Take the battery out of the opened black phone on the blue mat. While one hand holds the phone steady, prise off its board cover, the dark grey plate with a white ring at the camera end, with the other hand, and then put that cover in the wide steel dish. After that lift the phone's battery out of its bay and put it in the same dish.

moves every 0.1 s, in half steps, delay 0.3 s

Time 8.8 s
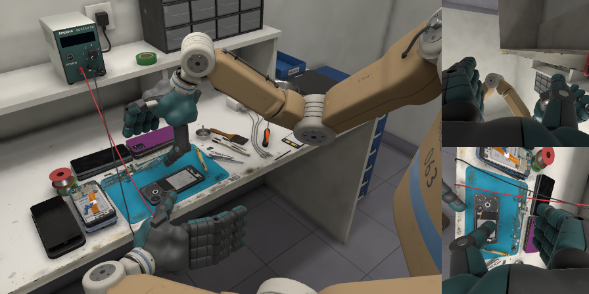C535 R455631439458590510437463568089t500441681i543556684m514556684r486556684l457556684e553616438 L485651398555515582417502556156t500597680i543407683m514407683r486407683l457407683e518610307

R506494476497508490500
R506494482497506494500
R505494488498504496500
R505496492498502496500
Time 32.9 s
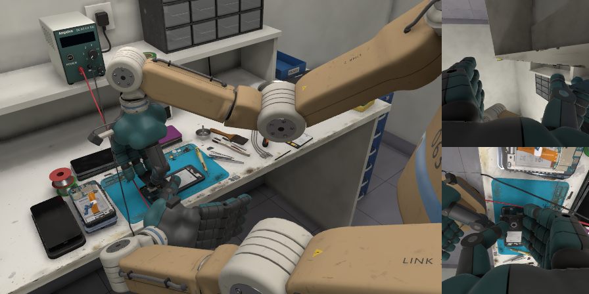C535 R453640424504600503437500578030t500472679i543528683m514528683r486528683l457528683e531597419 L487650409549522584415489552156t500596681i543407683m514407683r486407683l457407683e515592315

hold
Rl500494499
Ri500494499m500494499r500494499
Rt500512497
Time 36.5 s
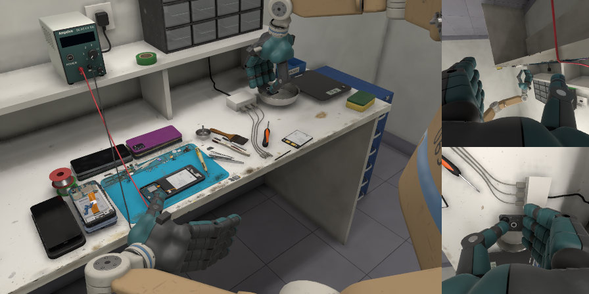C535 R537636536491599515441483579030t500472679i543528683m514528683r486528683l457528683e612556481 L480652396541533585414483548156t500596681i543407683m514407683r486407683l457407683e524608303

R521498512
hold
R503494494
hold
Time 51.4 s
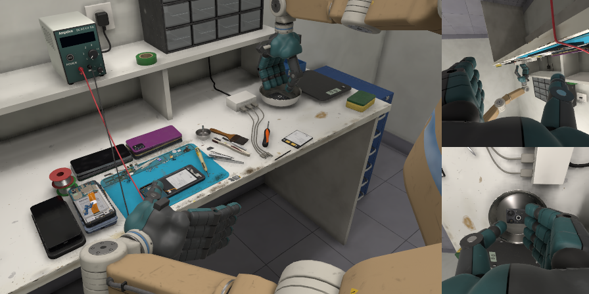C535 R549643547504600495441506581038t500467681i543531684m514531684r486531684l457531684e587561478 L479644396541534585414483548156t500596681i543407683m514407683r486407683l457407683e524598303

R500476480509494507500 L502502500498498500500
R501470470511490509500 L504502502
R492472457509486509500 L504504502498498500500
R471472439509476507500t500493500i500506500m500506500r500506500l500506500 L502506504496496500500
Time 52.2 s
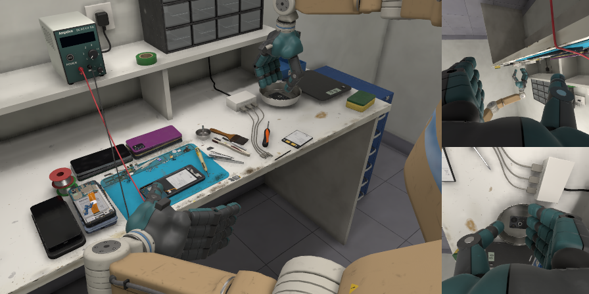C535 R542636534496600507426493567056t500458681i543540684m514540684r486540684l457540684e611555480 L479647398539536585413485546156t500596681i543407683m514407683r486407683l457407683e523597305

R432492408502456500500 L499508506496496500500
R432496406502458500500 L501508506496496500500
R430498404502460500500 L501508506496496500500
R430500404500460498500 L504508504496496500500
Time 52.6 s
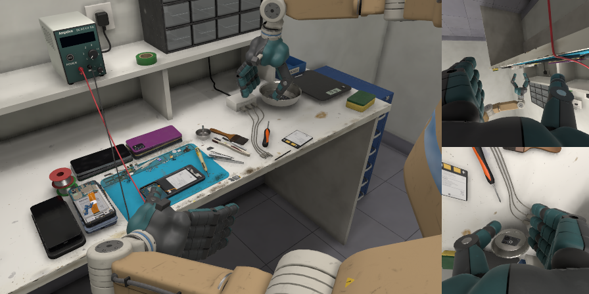C535 R529634517494599510411490544065t500454681i543544684m514544684r486544684l457544684e610557480 L478650399537538585412487545156t500596681i543407683m514407683r486407683l457407683e523596306

R432502404500458498500 L504506504496496502500
R432502406500458498500 L504506504496496502500
R432500406500460500500 L504504504494498499500
R432500406502460500500 L504504504494498499500
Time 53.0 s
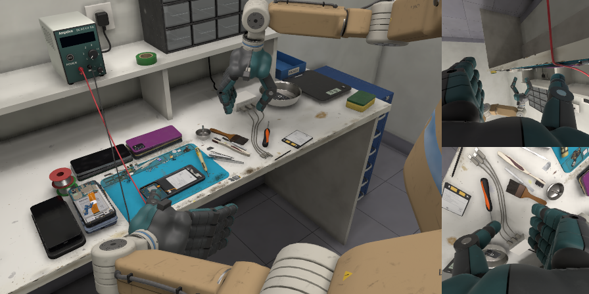C535 R513635497492599509401491514065t500453681i543544684m514544684r486544684l457544684e602570476 L478653401535540585410489542156t500596681i543407683m514407683r486407683l457407683e522595307

R436502408502460498500 L504502502496498502500
R436504406500462498500 L506504499496500502500
R441506411500466498500 L504504496496500500500
R447508413502470498500 L504504498496500500500
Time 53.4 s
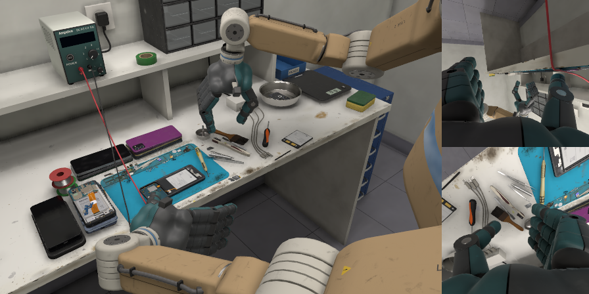C535 R497636477490599508402492482065t500453681i543544684m514544684r486544684l457544684e587586466 L477655403533543584409490541156t500596681i543407683m514407683r486407683l457407683e522594309

R451510415502472496500 L506506497496500500500
R451510415502472496500
R453510418502474498500 Lt500499500
R457512422500476498500
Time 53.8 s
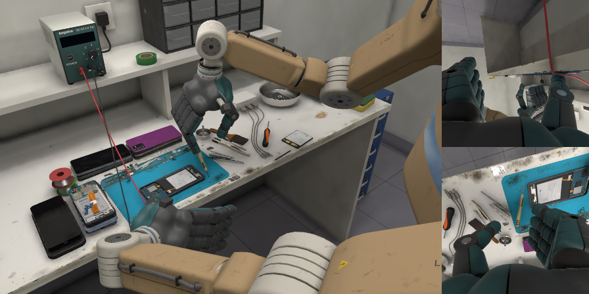C535 R483639455491599506410495456065t500453681i543544684m514544684r486544684l457544684e567599446 L477657403533546583410489542156t500597680i543407683m514407683r486407683l457407683e521592310

R464514433500480496500 Lt500498501
R474516450500488496500 Lt500497501
R481518462498494496500 L511498493496498496500
R486520473 Lt500496501
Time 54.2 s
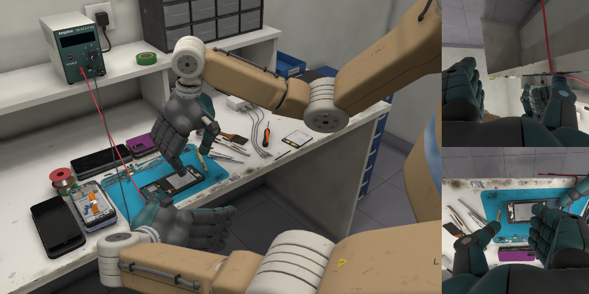C535 R474642441493600505419497441065t500453681i543544684m514544684r486544684l457544684e558603434 L477657404533546583410489542156t500598679i543407683m514407683r486407683l457407683e521592310

R492516479500500498500
R499508488 L509500491t500496502
hold
hold
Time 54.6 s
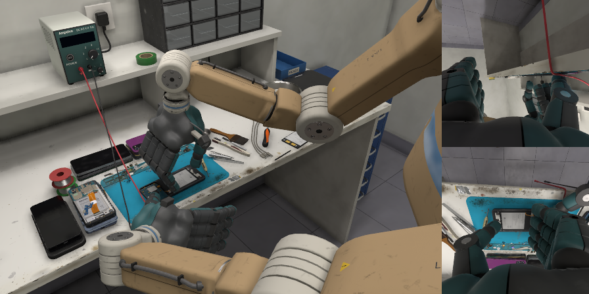C535 R470647433496600505422500438065t500453681i543544684m514544684r486544684l457544684e552604424 L477657404532546583410489541156t500598679i543407683m514407683r486407683l457407683e522593310

R502496500
Lt500495502
Lt500495503
hold
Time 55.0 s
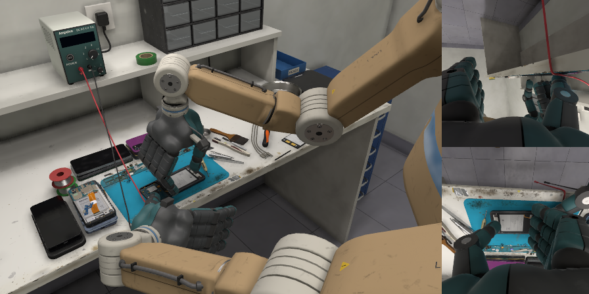C535 R470647433496600505421500438065t500453681i543544684m514544684r486544684l457544684e552604424 L477657403532546583410489542156t500598679i543407683m514407683r486407683l457407683e522593310

hold
R500500498
R496510498500498500500 Lt500495502
R494514497
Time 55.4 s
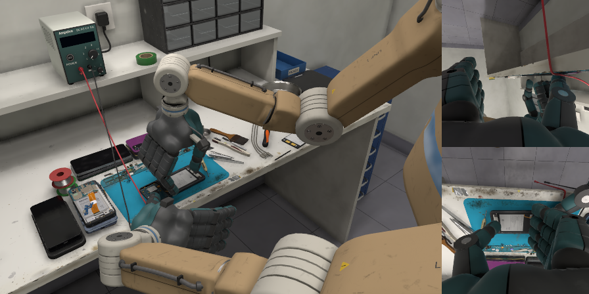C535 R470647433496600505421500438065t500453681i543544684m514544684r486544684l457544684e552604424 L477657403532546583410489541156t500597680i543407683m514407683r486407683l457407683e522593310

R496512498 Lt500495502
R500508498
R502508498
R504506498
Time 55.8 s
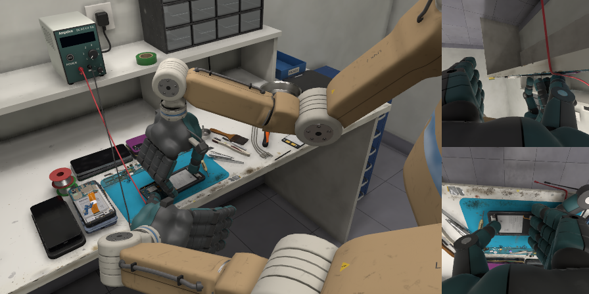C535 R468651433496600504422500437065t500453681i543544684m514544684r486544684l457544684e551604423 L477657403532546583410488541156t500596680i543407683m514407683r486407683l457407683e522593310

hold
Rt500499500
hold
R502502496498500502500
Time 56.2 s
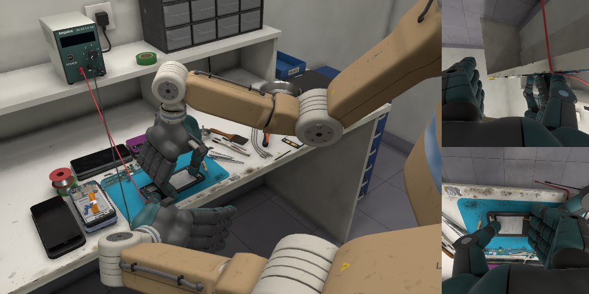C535 R468651433496600505422500437065t500453680i543544684m514544684r486544684l457544684e551604423 L477657403532546583410488541156t500596680i543407683m514407683r486407683l457407683e522593310

Rt500499500i500499500m500499500r500499500l500499500
Rt500505500i500494500m500494500r500494500l500494500
Rt500510500i500489500m500489500r500489500l500489500
Rt500505500i500498500m500498500r500498500l500498500
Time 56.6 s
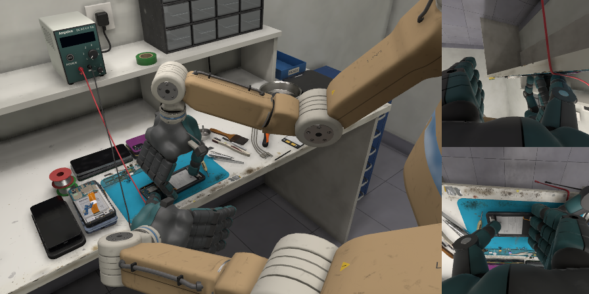C535 R468652432497600505422501437065t500453680i543544684m514544684r486544684l457544684e551604423 L477657403532546583410488541156t500596680i543407683m514407683r486407683l457407683e522593310

Rt500514498i500496499m500496499r500496499l500496499
R504502500t500524494i500493498m500493498r500493498l500493498
Rt500529491i500489497m500489497r500489497l500489497 Lt500496502
R502500498
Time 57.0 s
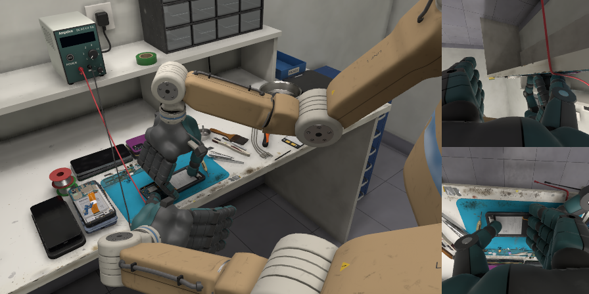C535 R468652432496600504422500437058t500456680i543540684m514540684r486540684l457540684e551604423 L477657403532546583410488541156t500596680i543407683m514407683r486407683l457407683e522593310

hold
Rt500528492
hold
hold
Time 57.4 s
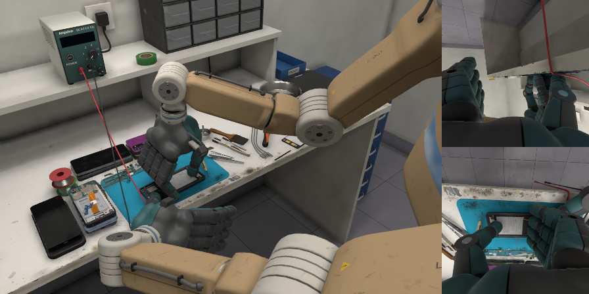C535 R468652433496600504422500437058t500457680i543541684m514541684r486541684l457541684e552604423 L477657403532546583410489541156t500597680i543407683m514407683r486407683l457407683e522593310

hold
hold
hold
R502498498 L511504493
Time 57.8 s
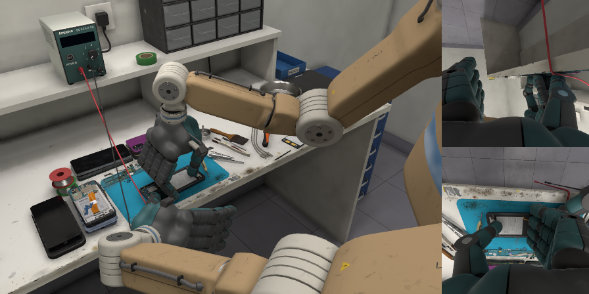C535 R468652433496600504422500437058t500457680i543541684m514541684r486541684l457541684e552604423 L477657403532546583410489541156t500597680i543407683m514407683r486407683l457407683e522593310

R502496498 L511506493494500495500
R502494498498500500500
R502494498494500499500 L511504491t500495502
R500494500492500499500
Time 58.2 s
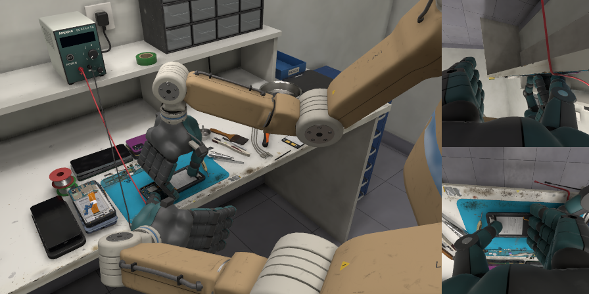C535 R468652433496600504422500437058t500457680i543541684m514541684r486541684l457541684e552604423 L477657404532547582410488542156t500597680i543407683m514407683r486407683l457407683e522593310

R500492500492500499500
R500492500492500499500
R500492500492500499500
R500492500490500499500
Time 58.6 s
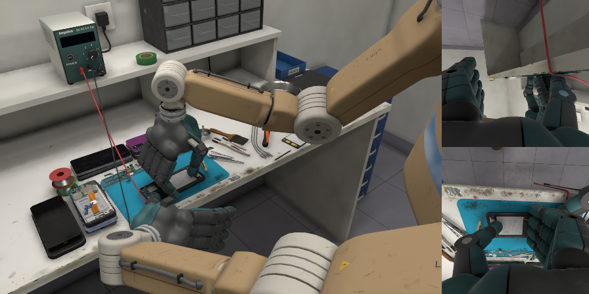C535 R468652433498600501422499438058t500457680i543541684m514541684r486541684l457541684e551603424 L477657404532547582410488542156t500596680i543407683m514407683r486407683l457407683e522593310

R502496500492500499500
hold
R502496498498500500500
hold
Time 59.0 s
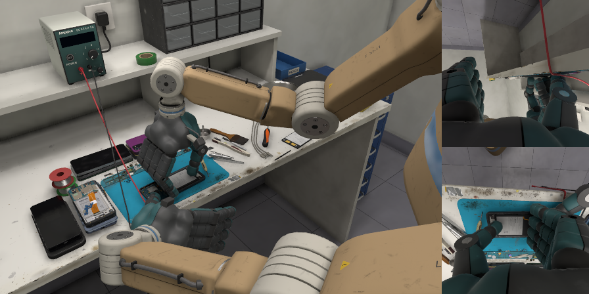C535 R468651433499600496422496438058t500457680i543541684m514541684r486541684l457541684e550601427 L477657404532547582410488542156t500596680i543407683m514407683r486407683l457407683e522593310

hold
hold
hold
hold
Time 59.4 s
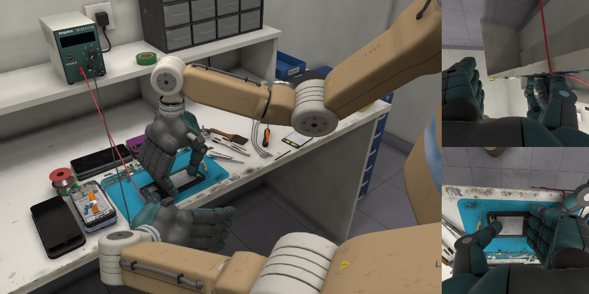C535 R468651433499600494422496438058t500457680i543541684m514541684r486541684l457541684e550601428 L477657404532547582410488542156t500596680i543407683m514407683r486407683l457407683e522593310

R502494498
R502490498
R502488498
R502486498 Lt500496502
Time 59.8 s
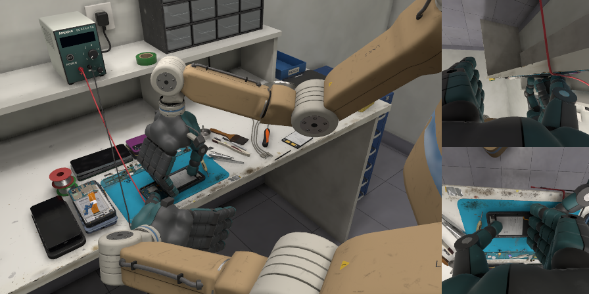C535 R468651433499600494422496438058t500457680i543541684m514541684r486541684l457541684e550601428 L477657404532547582410488542156t500596680i543407683m514407683r486407683l457407683e522593310

R502480498
R502476498
R502472498
R500474498
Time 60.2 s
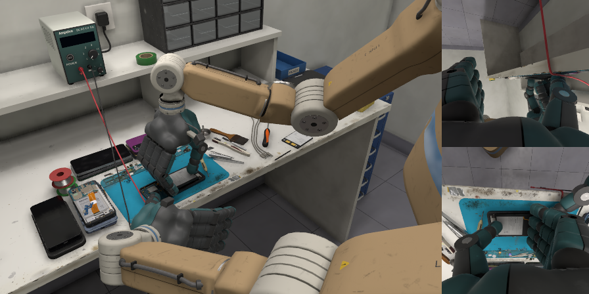C535 R468649433499600494422496438058t500457680i543541684m514541684r486541684l457541684e550600428 L477657404532547582410488542156t500597680i543407683m514407683r486407683l457407683e522593310

R500482498
hold
hold
R502496496
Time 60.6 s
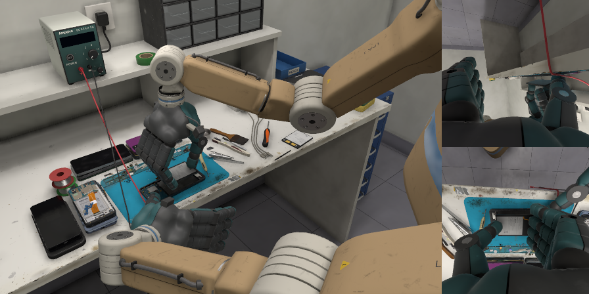C535 R468644433499600494422496438058t500457680i543541684m514541684r486541684l457541684e549599429 L477657404532547582410488542156t500597680i543407683m514407683r486407683l457407683e522593310

R504494500
R511484517504506504500 L511496491499498492500
R521472538509514507500 L513488489501498492500
R532468553509522509500 L513480489505500492500
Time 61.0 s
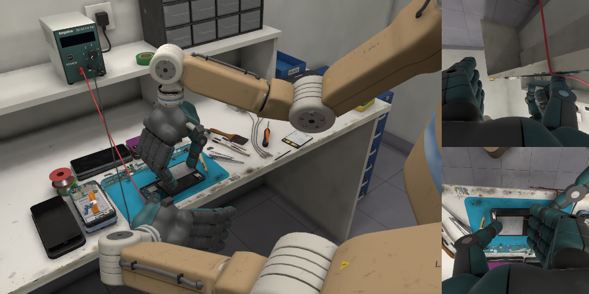C535 R468644433499600494422496438058t500457680i543541684m514541684r486541684l457541684e549599429 L477657404532547582410488542156t500597680i543407683m514407683r486407683l457407683e522593310

R541470564509528509500 L511476487506502495500t500496502
R549474579505534506500 L510474481506502497500t500498501
R557478589503540506500 L510474473506504499500t500502499
R564480598503546506500 L511474461506506499500
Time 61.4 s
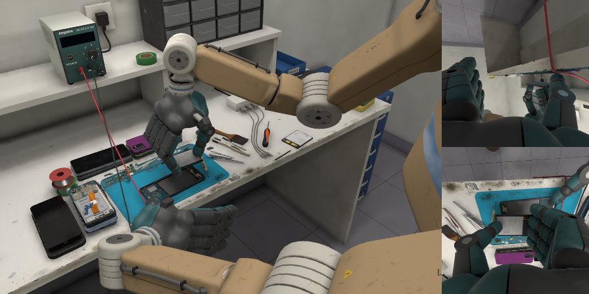C535 R474639445492600502414494450058t500457680i543541684m514541684r486541684l457541684e558600438 L477655402533544584410489541156t500594682i543407683m514407683r486407683l457407683e524596308

R570482600501548506500 L510474453506506499500t500503498
R571482603501548508500 L510474449506508499500
R572484601501548506500 L511474445504508498500
R574488599500546504500 L509476441502506500500
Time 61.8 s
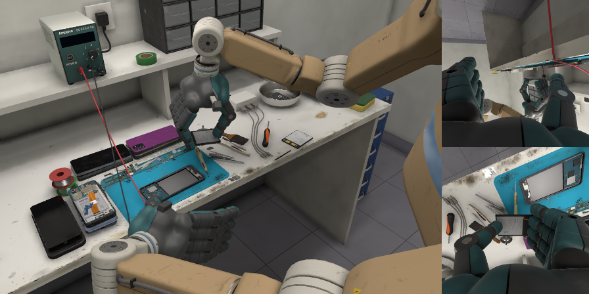C535 R487635466489599507402490481058t500457680i543541684m514541684r486541684l457541684e574594455 L479650395536540584411488544156t500595681i543407683m514407683r486407683l457407683e527601303

R576490597500544504500 L510478437502506500500t500501500
R580492595502544504500 L508480430
R580494593502542504500 L508480428500500500500
R582494595500542504500 L507482422498498500500
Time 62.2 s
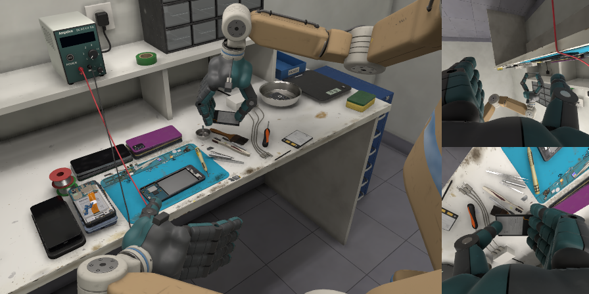C535 R501633485488599510402487512058t500457680i543541684m514541684r486541684l457541684e588584467 L480646384539539583413487547156t500596680i543407683m514407683r486407683l457407683e529604298

R580494595500542504500 L506482428498500500500
R578494593500542504500 L504488454
R574496591500540504500 L501494484
R569500584500534504500
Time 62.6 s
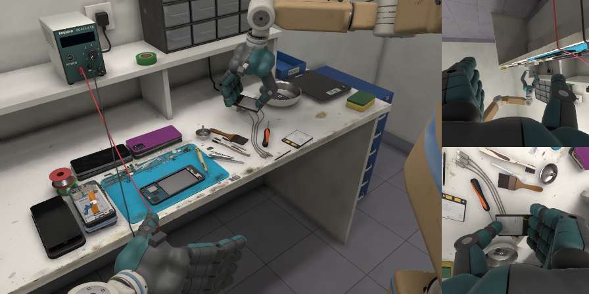C535 R518633506489598514411484543058t500457680i543541684m514541684r486541684l457541684e605566477 L481642369539540583413488547156t500597680i543407683m514407683r486407683l457407683e533609289

R567504580500528504500
R564506574499524506500
R560506569501520506500 L502498496
R558508567499518506500
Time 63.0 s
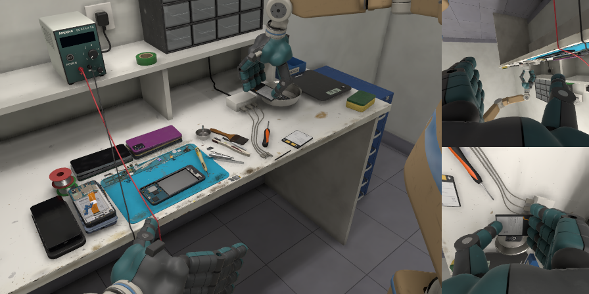C535 R533633526490598516427482566058t500457680i543541684m514541684r486541684l457541684e614553480 L481641365540540583413488548156t500597680i543407683m514407683r486407683l457407683e534610285

R553508563499518506500
R535504537502512504500
R513498509
hold
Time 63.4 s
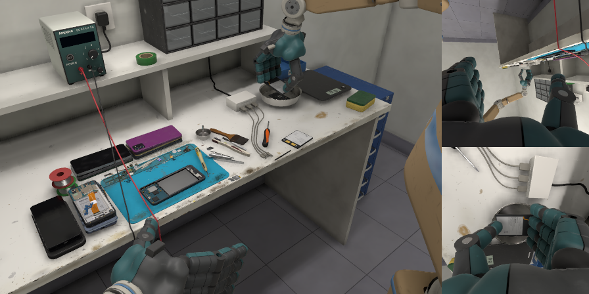C535 R547636544488598516441480578058t500457680i543541684m514541684r486541684l457541684e617549480 L481642365540540583413488548156t500597680i543407683m514407683r486407683l457407683e534610285

hold
hold
hold
L502494498
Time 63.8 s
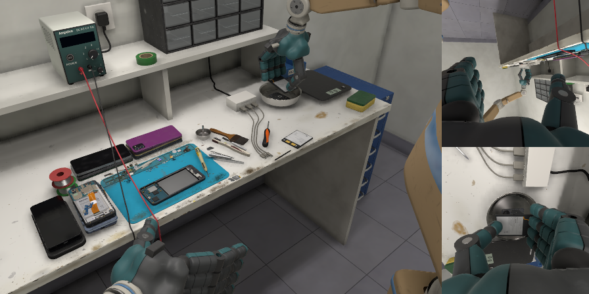C535 R549637546487598517442479579058t500457680i543541684m514541684r486541684l457541684e617549480 L481642365540540583413488548156t500597680i543407683m514407683r486407683l457407683e534610285

L504492496
hold
hold
hold
R504506498
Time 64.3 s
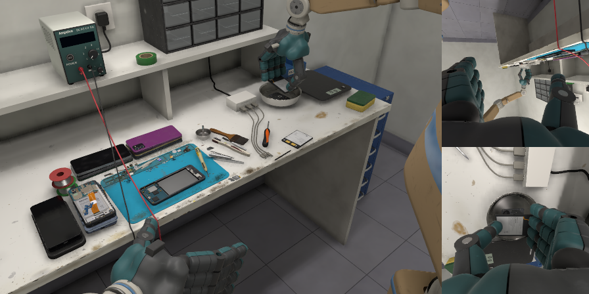C535 R549637546488598517442479579058t500457680i543541684m514541684r486541684l457541684e617549480 L481641365540540583413488548156t500597680i543407683m514407683r486407683l457407683e534610285

R504518500
R504522502
R502520502
R504518500
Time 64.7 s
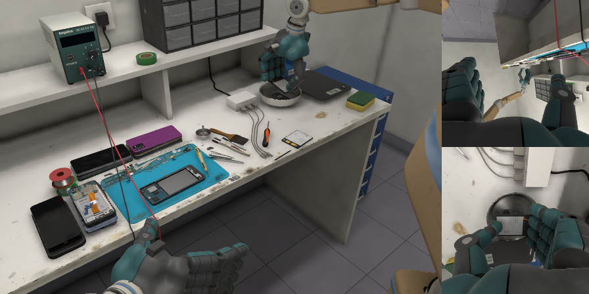C535 R549639546488598517442479579058t500457680i543541684m514541684r486541684l457541684e617552480 L481641365540540583413488548156t500597680i543407683m514407683r486407683l457407683e534610285

R502512496
R504508496
R502506498
R502504496
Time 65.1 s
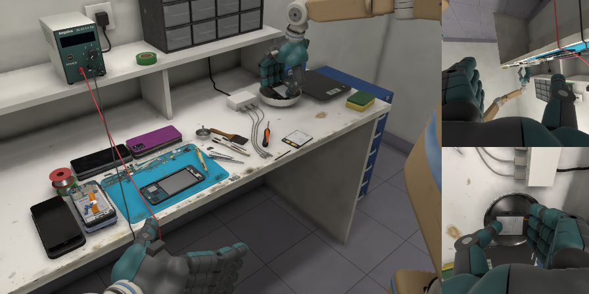C535 R549644547488598517442479579058t500457680i543541684m514541684r486541684l457541684e615556479 L481641365540540583413488548156t500597680i543407683m514407683r486407683l457407683e534610285

R502498496 L500498498
hold
hold
hold
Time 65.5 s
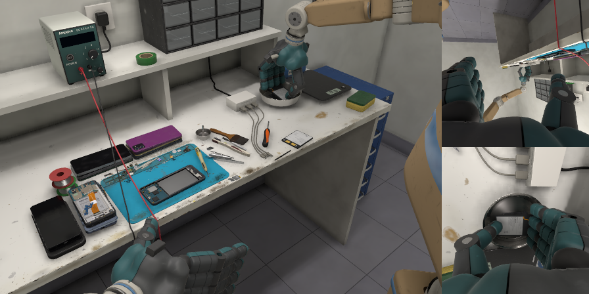C535 R549646546488598517442479579058t500457680i543541684m514541684r486541684l457541684e615559479 L481641365540540583413488548156t500597680i543407683m514407683r486407683l457407683e534610285

hold
hold
R502492496
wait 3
Rt500525493i500490498m500489498r500490498l500490498
